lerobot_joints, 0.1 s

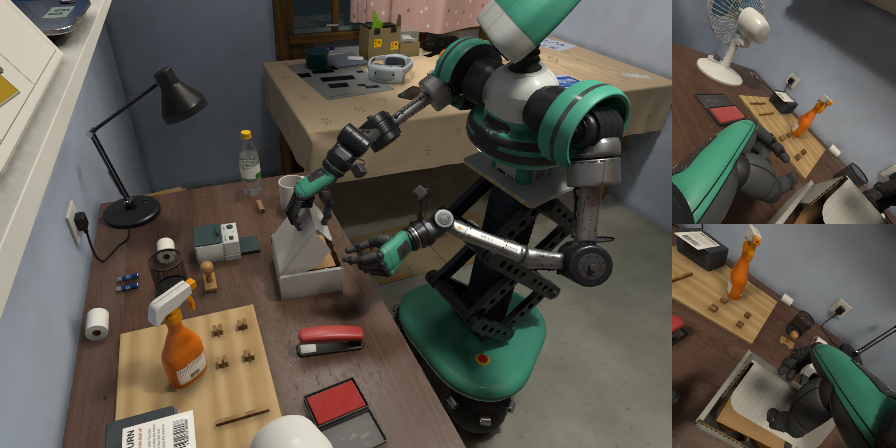R joints 65 10 -49 84 16 -91 57, 627 -13 172, 4 5 -100, 98 -19 3, 47, tips 14 16 124, 24 78 125, 6 78 125, -10 40 66, -21 39 60. L joints 18 30 -32 116 -26 -50 136, 592 122 159, 76 -58 -29, -61 -79 0, 7, tips 16 -31 124, 16 -62 126, 6 -45 64, -10 -42 57, -21 -40 53. Torso joints 213. Base. Camera 966 831 821, -35 -73 -58, -90 43 0
{"right_j1.pos": 64.9, "right_j2.pos": 9.9, "right_j3.pos": -49.4, "right_j4.pos": 84.0, "right_j5.pos": 16.2, "right_j6.pos": -91.0, "right_j7.pos": 56.9, "right_grip.pos": 49, "right_thumb_x.pos": 14.4, "right_thumb_y.pos": 15.8, "right_thumb_z.pos": 123.9, "right_index_x.pos": 23.6, "right_index_y.pos": 77.8, "right_index_z.pos": 125.3, "right_middle_x.pos": 6.2, "right_middle_y.pos": 77.9, "right_middle_z.pos": 125.0, "right_ring_x.pos": -9.9, "right_ring_y.pos": 40.5, "right_ring_z.pos": 66.0, "right_little_x.pos": -21.0, "right_little_y.pos": 39.4, "right_little_z.pos": 59.7, "left_j1.pos": 18.0, "left_j2.pos": 29.8, "left_j3.pos": -31.8, "left_j4.pos": 115.6, "left_j5.pos": -26.3, "left_j6.pos": -49.5, "left_j7.pos": 136.4, "left_grip.pos": 7, "left_thumb_x.pos": 15.5, "left_thumb_y.pos": -31.3, "left_thumb_z.pos": 124.2, "left_index_x.pos": 15.6, "left_index_y.pos": -61.9, "left_index_z.pos": 125.5, "left_middle_x.pos": 6.5, "left_middle_y.pos": -44.7, "left_middle_z.pos": 64.5, "left_ring_x.pos": -9.8, "left_ring_y.pos": -41.8, "left_ring_z.pos": 57.3, "left_little_x.pos": -21.4, "left_little_y.pos": -39.9, "left_little_z.pos": 52.9, "t1.pos": 212.6, "forward.pos": 0.0, "left.pos": 0.0, "turn_left.pos": 0.0}

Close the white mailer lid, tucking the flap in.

{"right_j1.pos": 63.9, "right_j2.pos": 9.9, "right_j3.pos": -50.2, "right_j4.pos": 84.1, "right_j5.pos": 14.5, "right_j6.pos": -90.8, "right_j7.pos": 58.8, "right_grip.pos": 47, "right_thumb_x.pos": 14.7, "right_thumb_y.pos": 17.6, "right_thumb_z.pos": 124.4, "right_index_x.pos": 23.6, "right_index_y.pos": 77.9, "right_index_z.pos": 125.3, "right_middle_x.pos": 6.2, "right_middle_y.pos": 77.9, "right_middle_z.pos": 124.9, "right_ring_x.pos": -10.0, "right_ring_y.pos": 40.5, "right_ring_z.pos": 66.1, "right_little_x.pos": -21.5, "right_little_y.pos": 39.3, "right_little_z.pos": 59.0, "left_j1.pos": 16.7, "left_j2.pos": 35.3, "left_j3.pos": -28.5, "left_j4.pos": 119.5, "left_j5.pos": -21.0, "left_j6.pos": -49.5, "left_j7.pos": 135.8, "left_grip.pos": 10, "left_thumb_x.pos": 15.5, "left_thumb_y.pos": -29.3, "left_thumb_z.pos": 124.1, "left_index_x.pos": 15.2, "left_index_y.pos": -63.9, "left_index_z.pos": 125.6, "left_middle_x.pos": 6.5, "left_middle_y.pos": -43.5, "left_middle_z.pos": 70.4, "left_ring_x.pos": -9.8, "left_ring_y.pos": -40.8, "left_ring_z.pos": 62.5, "left_little_x.pos": -21.2, "left_little_y.pos": -39.4, "left_little_z.pos": 55.1, "t1.pos": 212.5, "forward.pos": -0.1, "left.pos": -0.1, "turn_left.pos": 0.0}
